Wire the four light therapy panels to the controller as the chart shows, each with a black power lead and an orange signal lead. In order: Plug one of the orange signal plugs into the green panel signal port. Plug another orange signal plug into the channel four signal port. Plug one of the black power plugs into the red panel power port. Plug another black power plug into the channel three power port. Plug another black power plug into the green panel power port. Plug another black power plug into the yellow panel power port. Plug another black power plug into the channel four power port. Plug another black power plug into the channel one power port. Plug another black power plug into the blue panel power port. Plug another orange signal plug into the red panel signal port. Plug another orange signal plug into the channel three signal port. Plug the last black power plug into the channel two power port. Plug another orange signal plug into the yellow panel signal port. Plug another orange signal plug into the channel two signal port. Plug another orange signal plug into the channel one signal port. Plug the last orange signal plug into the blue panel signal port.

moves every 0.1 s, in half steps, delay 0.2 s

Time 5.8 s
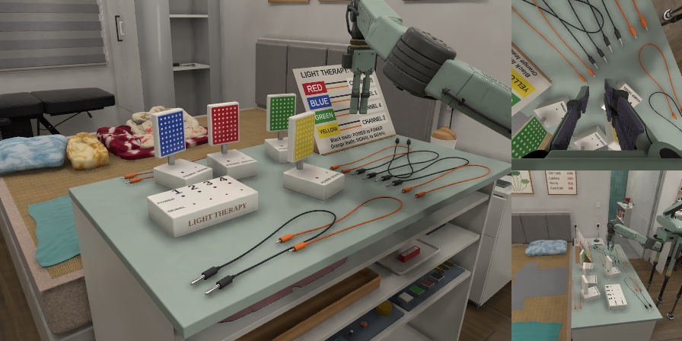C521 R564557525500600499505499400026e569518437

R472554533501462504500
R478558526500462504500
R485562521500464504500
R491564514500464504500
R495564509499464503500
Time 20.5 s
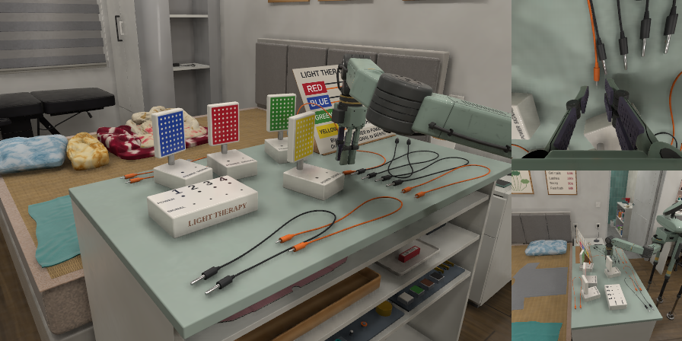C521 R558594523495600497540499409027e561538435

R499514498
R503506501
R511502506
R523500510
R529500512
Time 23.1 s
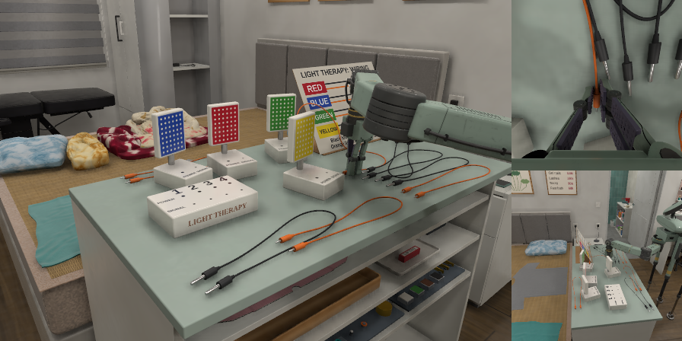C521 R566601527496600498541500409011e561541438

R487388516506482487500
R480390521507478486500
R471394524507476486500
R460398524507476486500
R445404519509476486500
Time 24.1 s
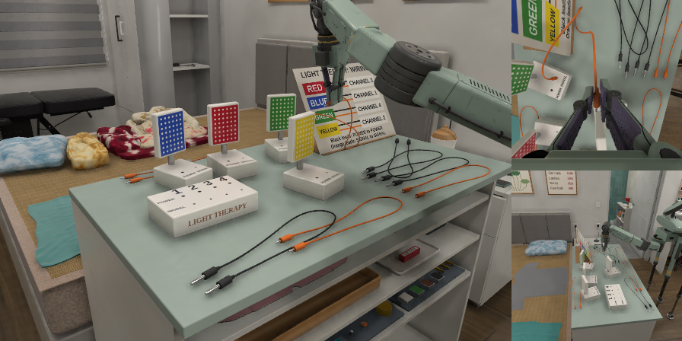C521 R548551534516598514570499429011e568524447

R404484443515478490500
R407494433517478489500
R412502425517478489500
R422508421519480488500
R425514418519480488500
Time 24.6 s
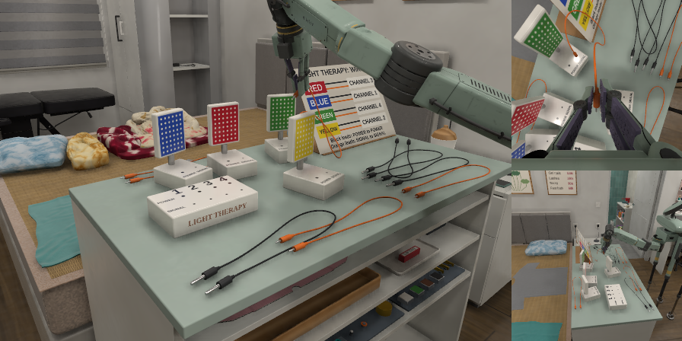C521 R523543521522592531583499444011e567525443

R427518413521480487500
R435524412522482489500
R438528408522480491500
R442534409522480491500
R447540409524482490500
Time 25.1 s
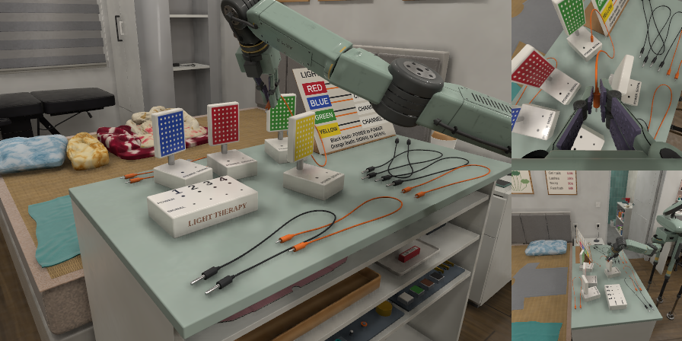C521 R504547499524582552592498460011e562532428

R455550414524484490500
R461560418525482492500
R470576435525482492500
R480588454526482494500
R492580484522486496500
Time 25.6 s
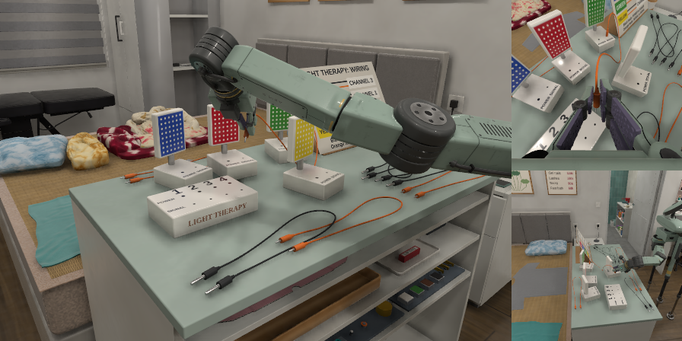C521 R491559475519567572597498476011e561546407

R500556504516490496500
R503526512
hold
hold
hold
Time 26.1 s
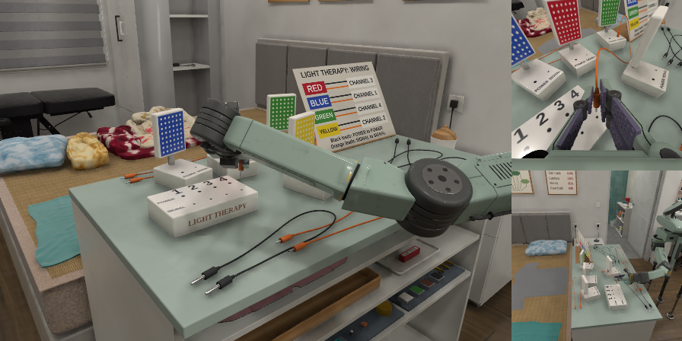C521 R488576471513553584599497486011e564565394

hold
R502524499
R506544498
R503542497
R501526497
R500514500
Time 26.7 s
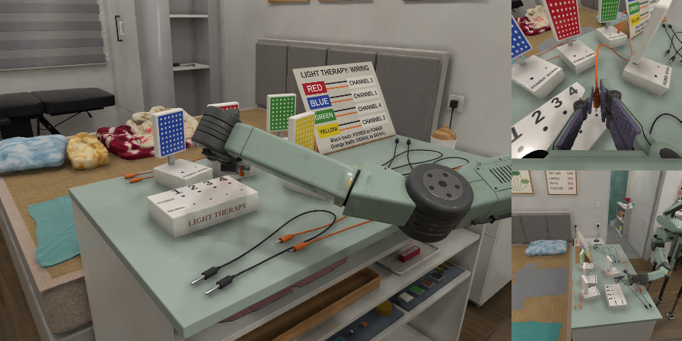C521 R489580470513553583599497486011e565567393

R500510500
R499508498
R498506494
R497506488
R495506483498500501500
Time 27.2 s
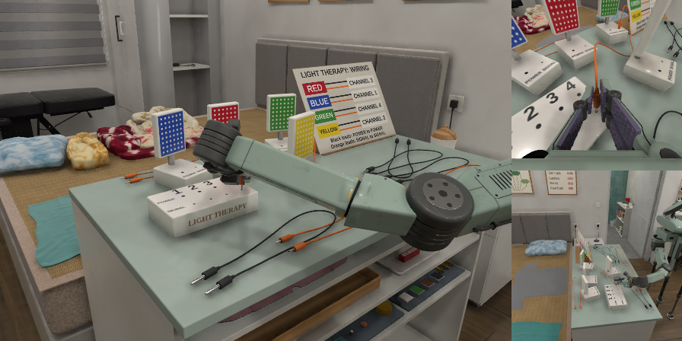C521 R489584470513553584599497486011e565570392

R494504479
R494506479
R495508481
R495510483
R494510485
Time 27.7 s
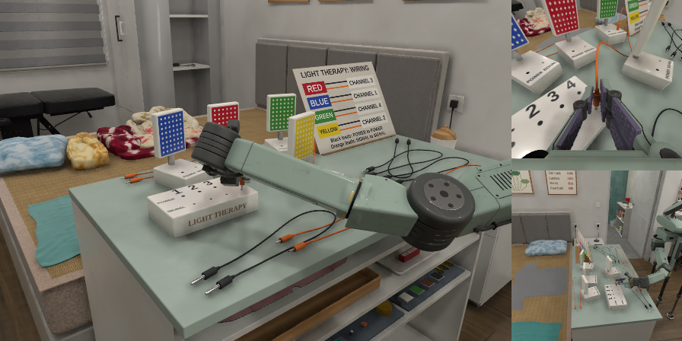C521 R489584468514552584599498485011e566570392

R496510489
R497510493
R498514494
R496518495
R496522495
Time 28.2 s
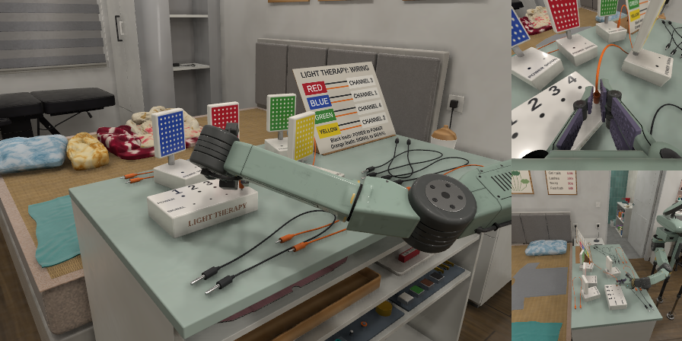C521 R488585466513552584599498486011e566570391

R496526495
R497528497
R498528501
R500528504
hold
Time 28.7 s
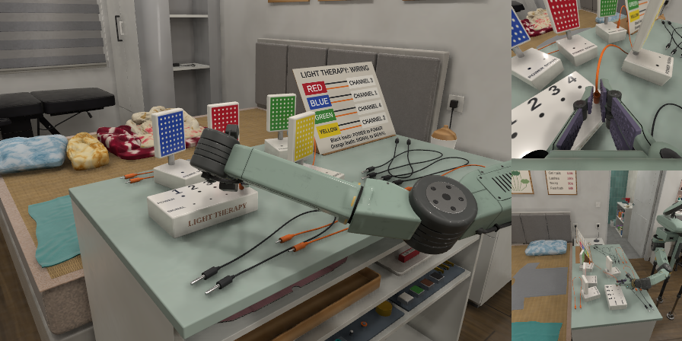C521 R488585466513551585599498485011e566571392

hold
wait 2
R498510501
R499502498497500499513
R499502498497500499500
hold
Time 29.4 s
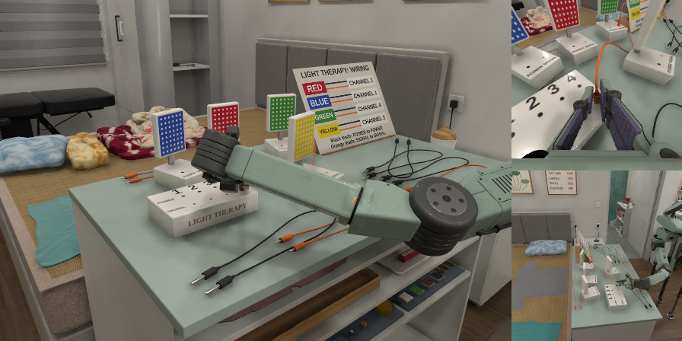C521 R488586466513552584599498486011e566571391

hold
R501496497500500500504
R497486482
R493472462498500501500
R494452440494502500500
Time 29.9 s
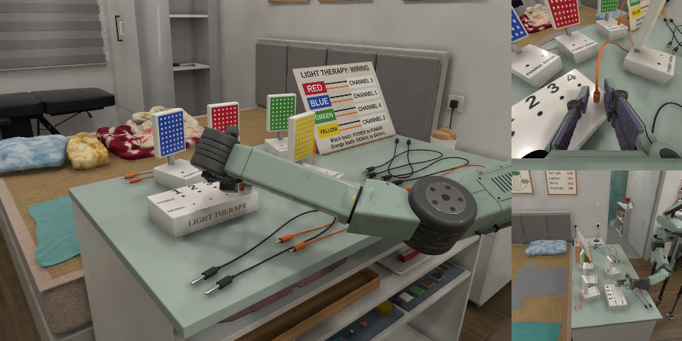C521 R488587466513553584599498486027e566571391

R499438432490506502500
R530432460483510505500
R560438500474514506500
R582454534471516507500e515456466
R586472550472516507500
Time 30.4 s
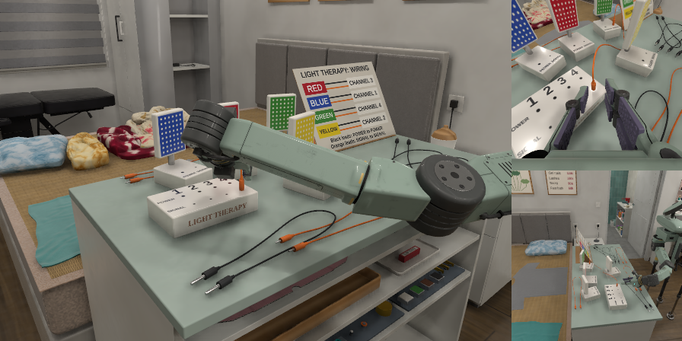C521 R490574453515559579598498483028e566560388

R591484561472516507500
R590490565472516507500
R589494568473516508500
R587496569476518510500
R585498568478518509500
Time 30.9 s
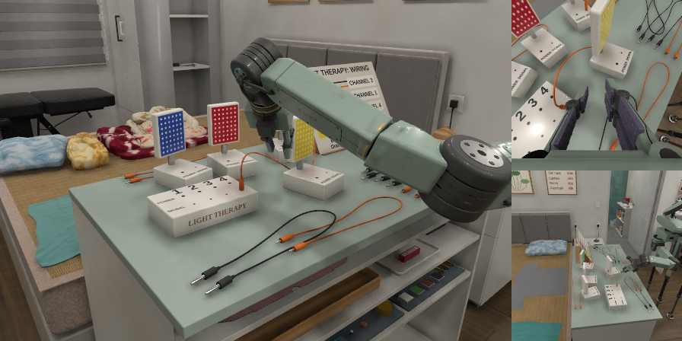C521 R512566466520579559595498470028e569551383

R584500570478516509500
R584500572477516511500
R583502568478516511500
R584504570480518510500
R582508571481518512500
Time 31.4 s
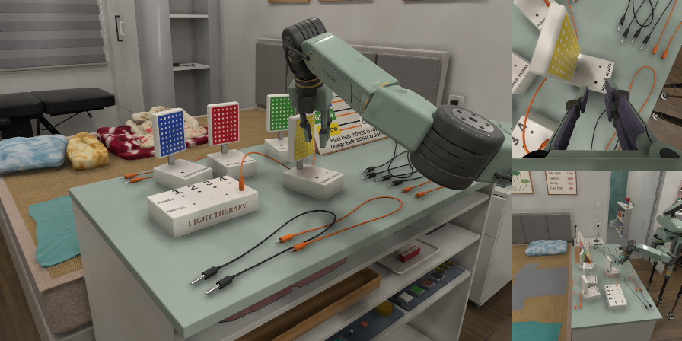C521 R535566485519591536590499456028e567541390

R580510572482518514500
R578510572484516513500
R577514575483516511500
R580518576484518513500e501464594
R574524574486518514500
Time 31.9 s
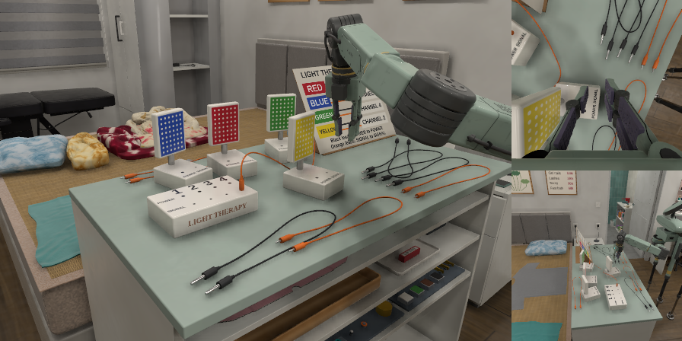C521 R556568504512598517582500443028e564531408

R569530572488518513500
R563544572488518513500
R554556567488516513500
R535556544489512511500
R515546522495510509500
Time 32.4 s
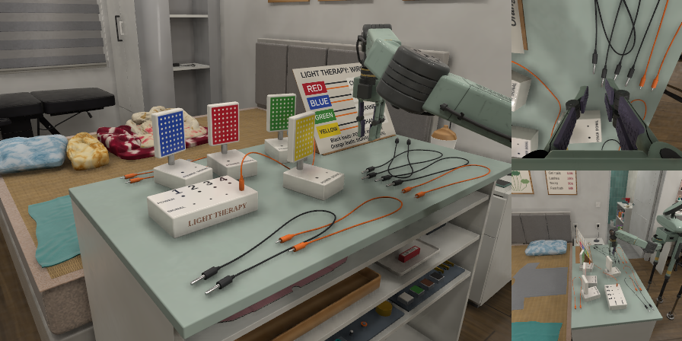C521 R575575524501600501571500430028e565525434

R505526507
R502508499500502500500
hold
R498500501
R501506502
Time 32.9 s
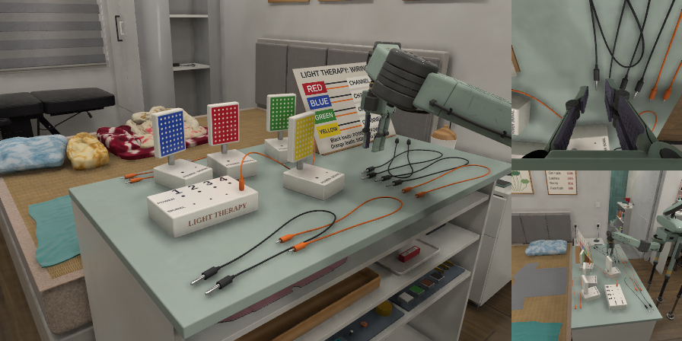C521 R580585531495600496566500425028e566527444

R510528509500496500500
R517554515502494499500
R518566519502494499500
R517564515502494499500
R510548509
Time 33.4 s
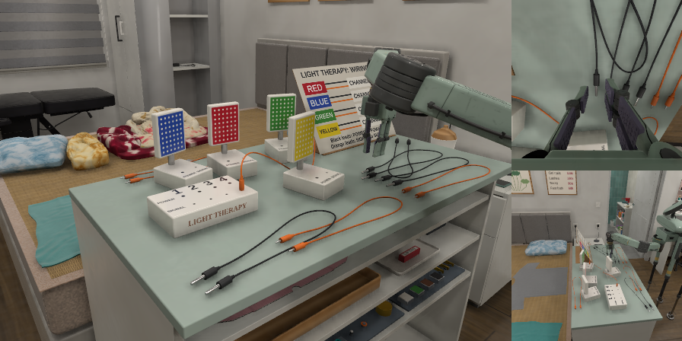C521 R582591532496600496568500426028e566530446

R503530503
R500516500
R500508500
R500504500
R500502500500500500472
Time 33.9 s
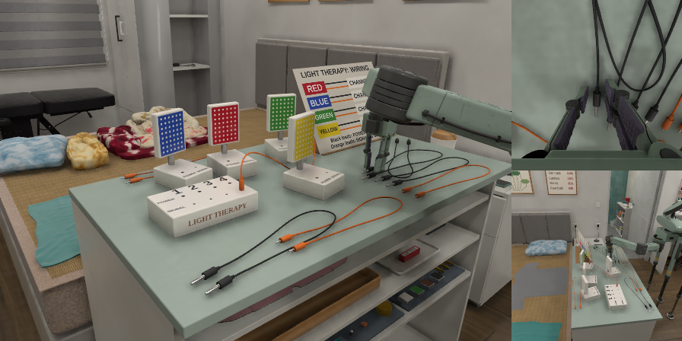C521 R584602534496600496569500428028e565535449

hold
hold
hold
hold
hold
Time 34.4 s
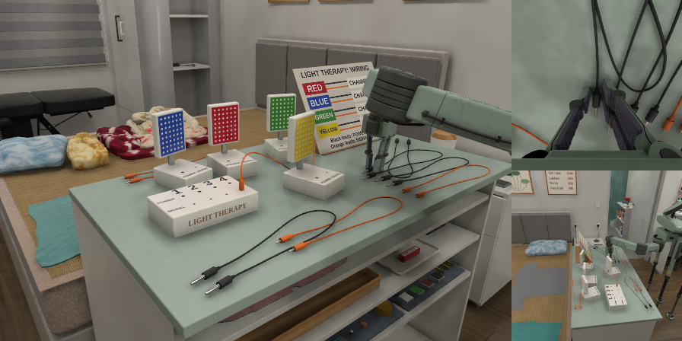C521 R584602534496600496569500428016e565535449

hold
hold
hold
hold
R498478501502498499500
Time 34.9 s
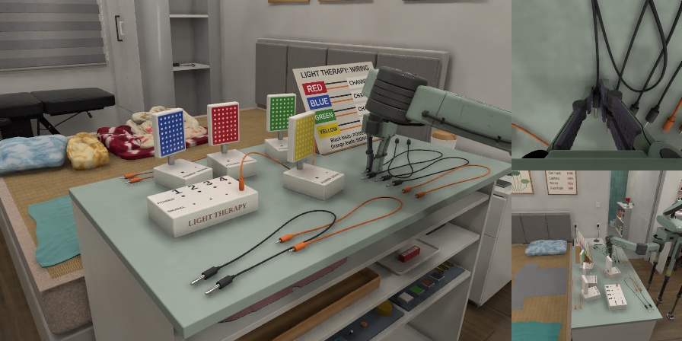C521 R584603534496600496569500428012e565535449

R496452501505498496500
R493424503509494490500
R489404504514490486500
R481398505517488483500
R471398507521486481500
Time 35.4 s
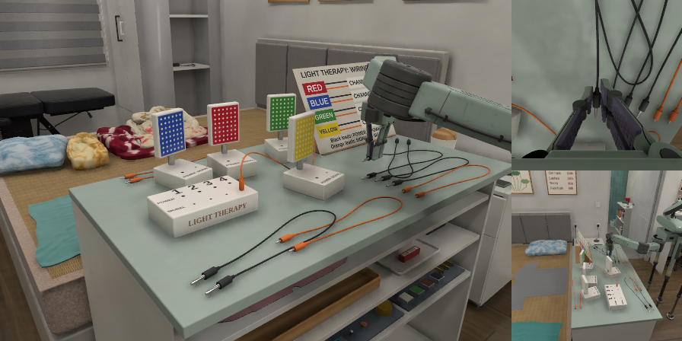C521 R583590535501600502572500431012e565532446

R461402509522484479500
R450408509524482480500
R436418508523482482500
R425424506523482482500
R417434503524482484500
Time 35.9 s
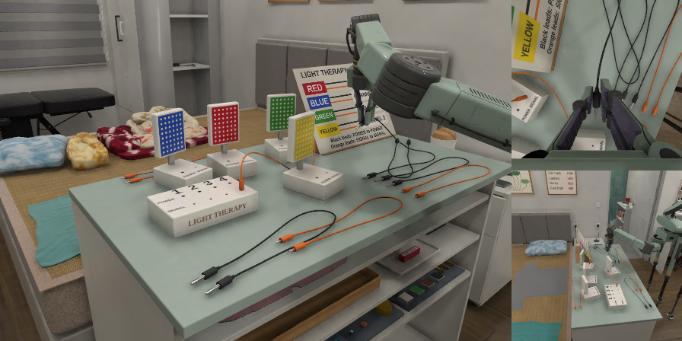C521 R573564537516596523581500442012e564529437

R409442499525482486500
R405454494523480487500
R400464492522480489500
R397472489522480489500
R397476485522480491500
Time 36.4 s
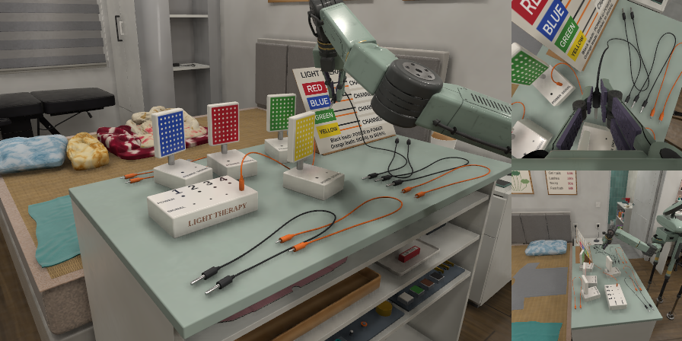C521 R549548536523586545590499456012e563531431

R393484480520478492500
R397492478519478495500
R394498477517476495500
R395506475518478497500
R399514473516478498500
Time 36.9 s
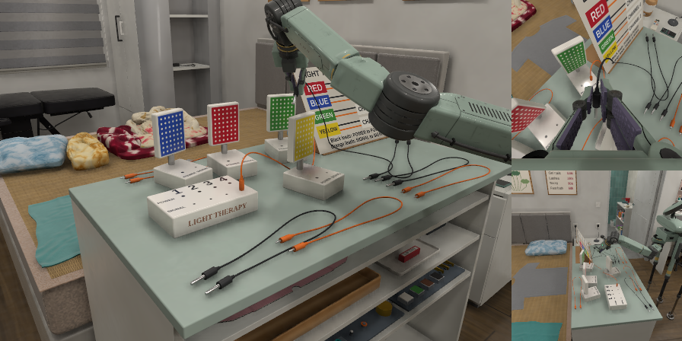C521 R521544531519574565596498474012e561536428

R398522471514476499500
R402532474514474499500
R404542475514474499500
R411554481513476499500
R420566489512476502500
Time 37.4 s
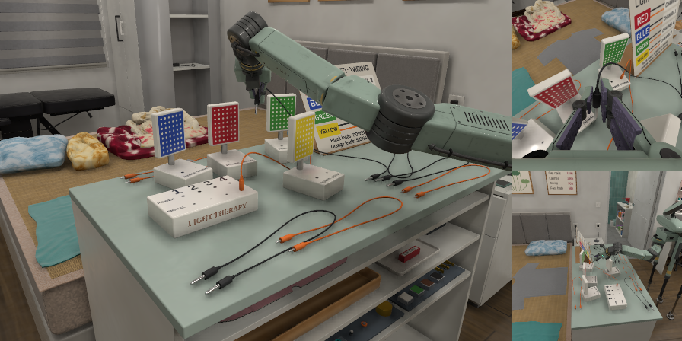C521 R495549523506563577600498494012e560542427

R434582502512474502500
R448588514512474502500
R469572521510480503500
R485552521507486502500
R497524514504492500500
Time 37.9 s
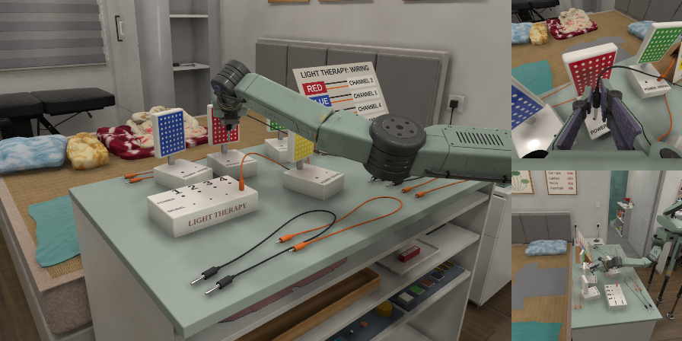C521 R476569523488555583599498516012e559554425

hold
hold
hold
R504524500
R507546502
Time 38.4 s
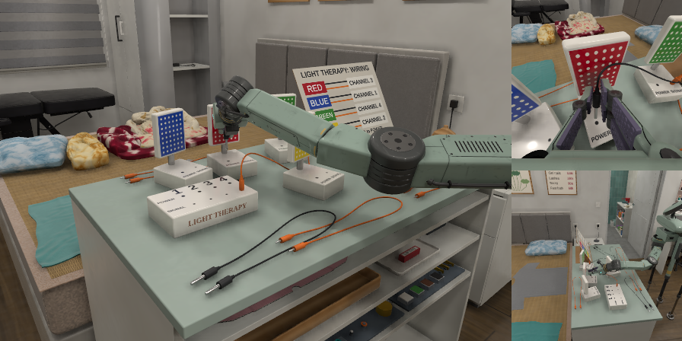C521 R475573525484553583598498521012e559560423

R504544500
R502524499
R501514497
R499512498
R497510499
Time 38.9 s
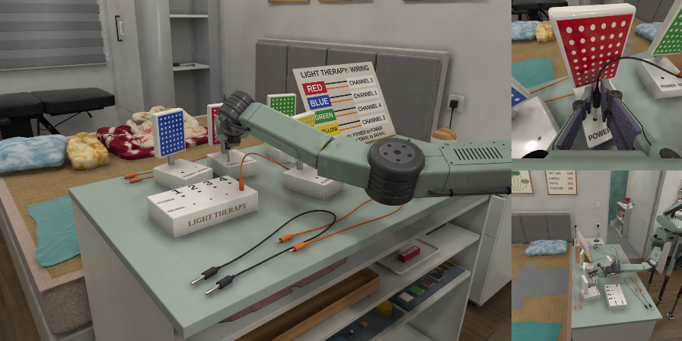C521 R477582525484553583598498520012e559565422

R499510496
R500504489
R499504481
R502504478497500499500
R502506478
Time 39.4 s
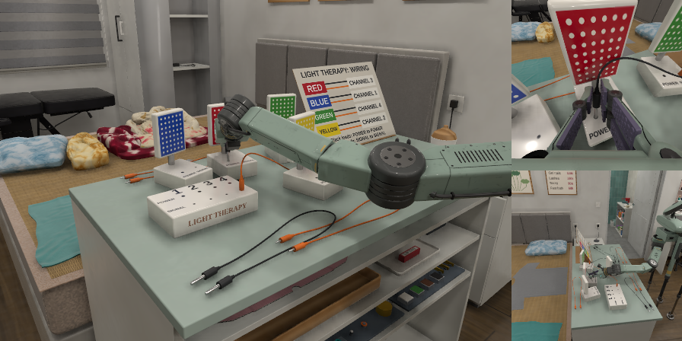C521 R476583524483552584598498520012e559566421

R502508478
R501512480
R500512485
R499512487
R499514492
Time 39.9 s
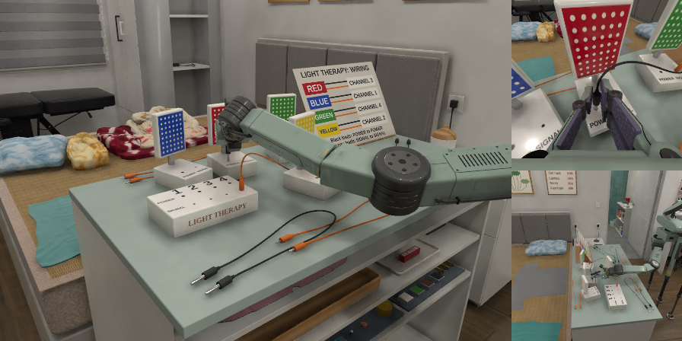C521 R477583520484552584598498520013e559567416

R500518494
R499524496
R497528499
R497528497
R497534497
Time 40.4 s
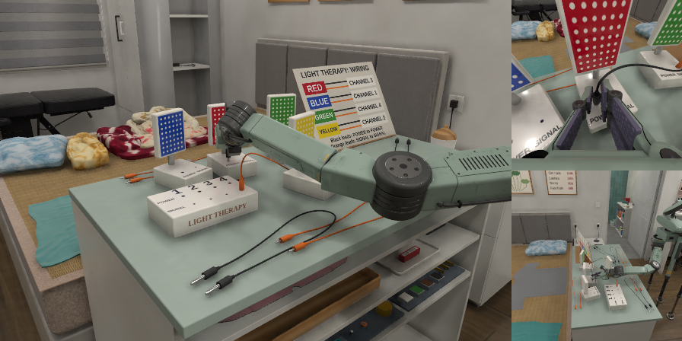C521 R477585519484551584598498520013e560568415

R497542497
R499546498
R498542501
R499530503
hold
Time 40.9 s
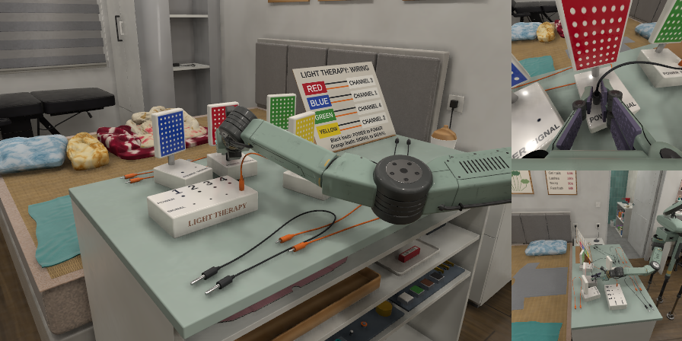C521 R477588519483550585598498521013e560571415

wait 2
R500512500
R500504500496500500513
R500502500
hold
R500502500497500499500
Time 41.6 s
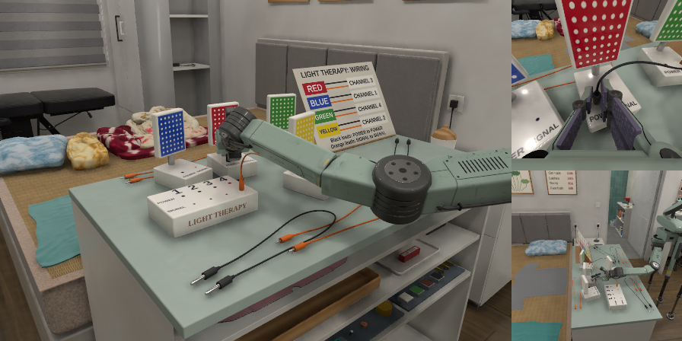C521 R477588519483552584598498521013e560570415

hold
hold
R501498497
R503488481
R508474460
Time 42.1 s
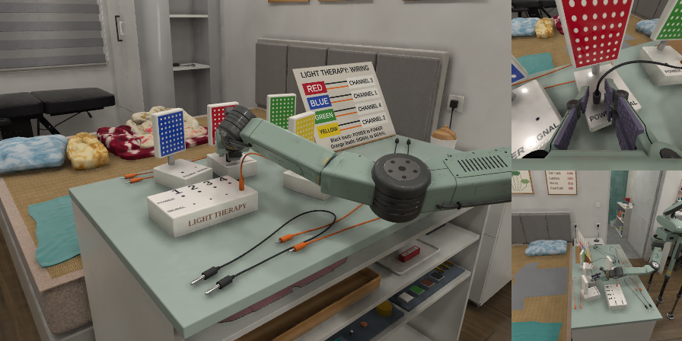C521 R477588519484553583598498521026e560570415

R512452437496504500500
R517436424493510498503
R519422424488516498500
R524416430484520498500
R532408444482522498500
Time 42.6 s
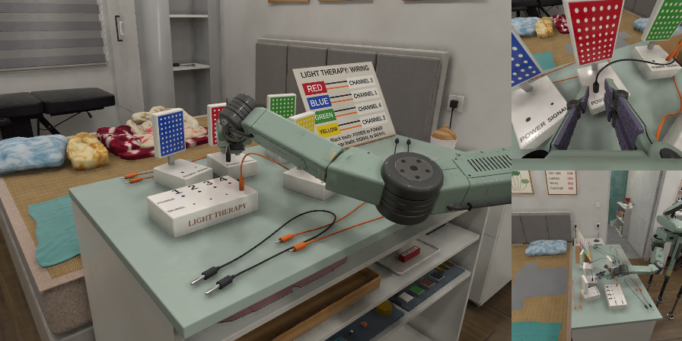C521 R480579507486555582598498518026e561565406

R540408460480522499500
R555408481480522499500
R568416499480522499500
R583430514479522502500
R596442525479522502500
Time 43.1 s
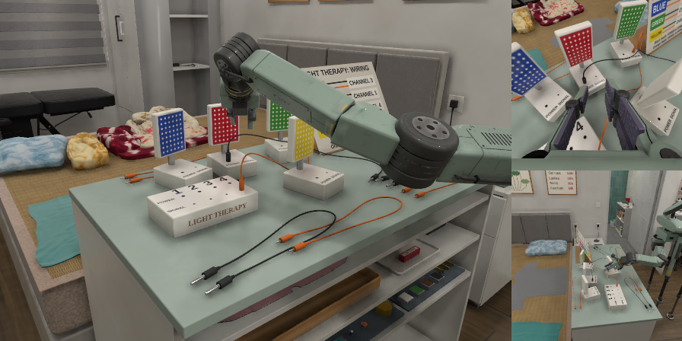C521 R490556494501567574600499500029e561547405

R603460528479522502500
R604474530478522504500e512456502
R606484529478522504500
R610492528478520504500
R609502526478520504500
